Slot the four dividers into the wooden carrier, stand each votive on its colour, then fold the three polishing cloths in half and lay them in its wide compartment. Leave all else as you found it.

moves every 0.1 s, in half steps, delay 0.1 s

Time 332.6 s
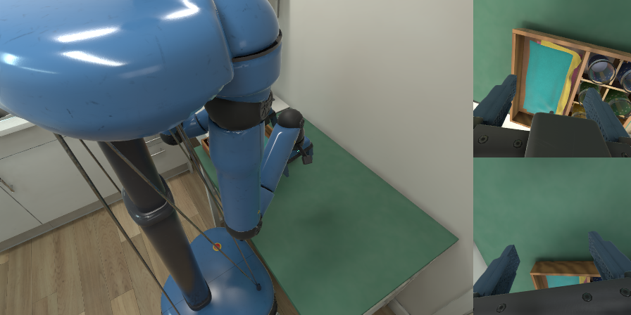C546 R542680411520597512416523451094e491651340 L516680457520597512416523451094e431651435

R540494424499502497500 L539494427501500498500
R536494433 L534494437
R530494446 L527496449
R521496463 L520498465
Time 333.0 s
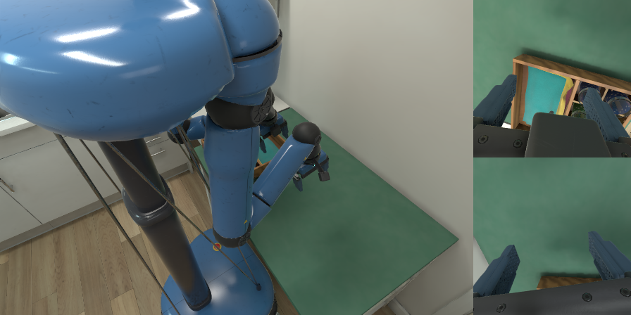C546 R550679396520597512415524452094e484650336 L523679443521597513416524452094e437651436

R511500479 L511498479
R504500491
L501500498
R500498500
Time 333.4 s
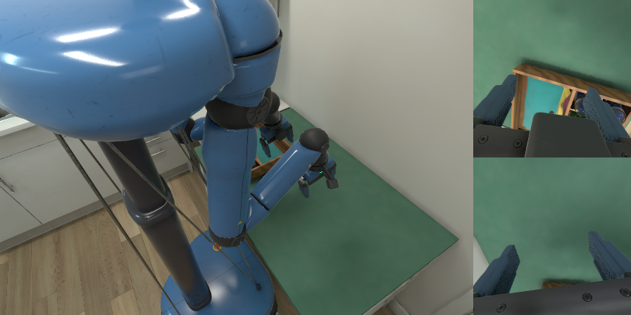C546 R554678388521597512416524452094e482650336 L527678436521597513416524452094e441651436

hold
hold
hold
hold
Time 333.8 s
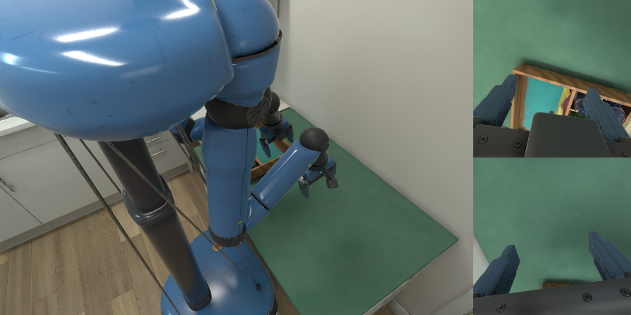C546 R554678388521597511416524452094e483650336 L527678436521597512416524452094e441651436

hold
hold
R500500500
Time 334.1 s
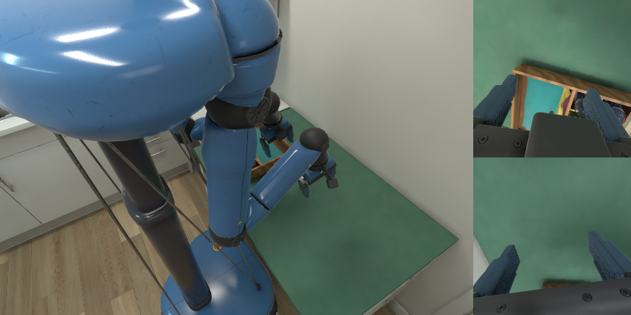C546 R554678388521597511416524452094e483650336 L527678436521597512416524452094e441651436

done
